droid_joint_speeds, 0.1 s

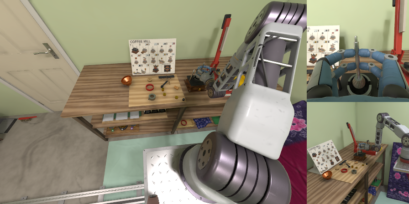R joints 34 62 113 -34 -86 93, 832 -256 180, 100 0 -1, 0 -100 0, 4, tips 19 -12 129, 18 9 130, -18 10 130, -18 -11 130. Torso joints 550. Base. Head -6 54. Camera 195 183 672, 58 -6 -81, -10 -99 0

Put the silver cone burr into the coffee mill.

[0.02, -0.02, 0.00, -0.02, 0.05, 0.01, 1.00, 0.000, 0.000, 0.000, 0.000, 0.000, 0.000, 0.000, 0.000, 0.000, 0.000, 0.000, 0.000, 0.000, 0.000, 0.000, 0.00, 0.00, 0.00]
